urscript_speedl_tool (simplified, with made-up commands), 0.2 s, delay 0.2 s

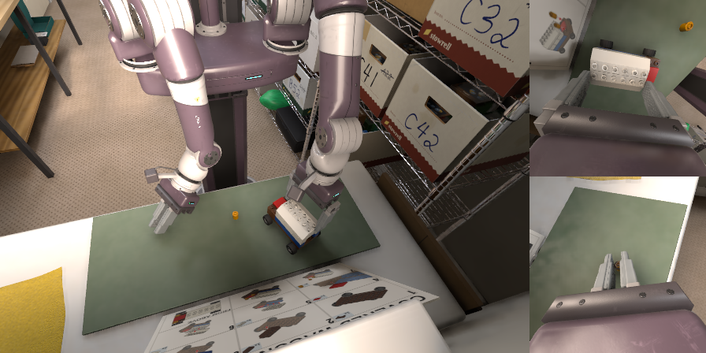R -235 609 314, -52 68 -52, -71 1 71, 15. L 122 535 327, -9 99 -7, -60 0 80, 94. Base. Camera 645, 4 79 62, 100 -5 0

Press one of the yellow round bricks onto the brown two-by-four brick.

right: speedl(in_tool([0.065, -0.025, -0.097, 0.12, 0.00, -0.12]), a=5)
right: rq_move(255)
left: speedl(in_tool([0.013, -0.003, -0.084, -0.01, 0.25, 0.00]), a=5)
left: rq_move(0)
set_base([0.000, 0.000, 0.00])
